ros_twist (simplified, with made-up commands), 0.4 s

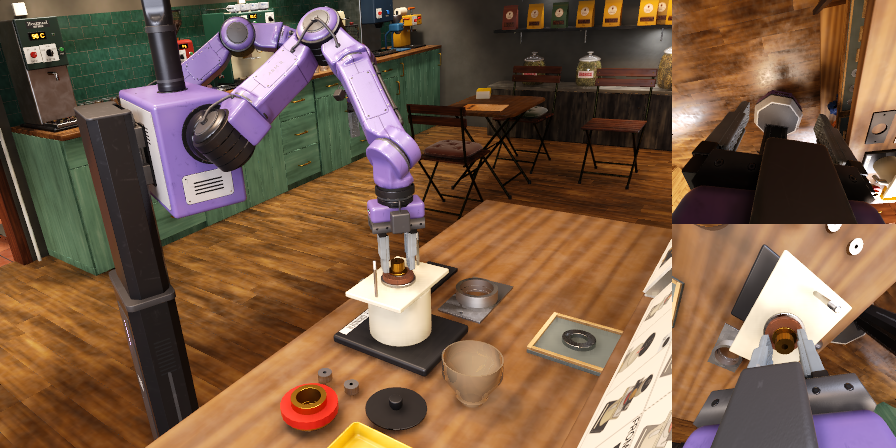R 262 -541 167, 0 0 -100, -91 42 0, 37. L 586 35 254, 0 0 -100, 0 -100 0, 94. Base. Camera -288 -1295 633, 46 81 -38, 85 -52 -8

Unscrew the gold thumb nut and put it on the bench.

right_twist: {linear: {x: 0.001, y: 0.000, z: 0.001}, angular: {x: 0.00, y: 0.00, z: -2.03}}
right_gripper: {position: 0.037}
left_twist: {linear: {x: 0.000, y: 0.000, z: 0.000}, angular: {x: 0.00, y: 0.00, z: 0.00}}
left_gripper: {position: 0.094}
cmd_vel: {linear: {x: 0.000, y: 0.000}, angular: {z: 0.000}}
